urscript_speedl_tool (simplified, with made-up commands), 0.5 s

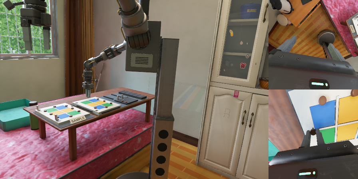R -403 483 1652, 0 100 0, 78 0 -62, 20. L -345 25 688, 0 100 0, 4 0 100, 110. Base. Camera 1337, 1 24 97, 100 -5 0

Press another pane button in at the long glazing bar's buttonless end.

right: speedl(in_tool([0.000, -0.001, 0.041, 0.00, 0.00, 0.00]), a=5)
right: rq_move(255)
left: speedl(in_tool([0.000, 0.000, 0.000, 0.00, 0.00, 0.00]), a=5)
left: rq_move(0)
set_base([0.000, 0.000, 0.000])
